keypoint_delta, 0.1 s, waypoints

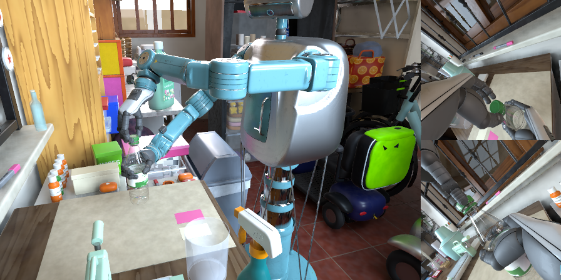R -214 405 767, 34 8 -94, -94 -1 -34, 17, tips 18 28 121, 21 65 122, 5 54 123. L -227 299 798, -1 100 -1, 36 1 93, 34, tips 15 -21 125, 22 -70 125, 4 -69 124. Camera 522, 0 36 93, 100 0 0

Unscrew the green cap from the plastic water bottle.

R500508502485499495511500505t500526492i499489497m500493497 L498502500532499485475501520t500500499i500499500m500499500
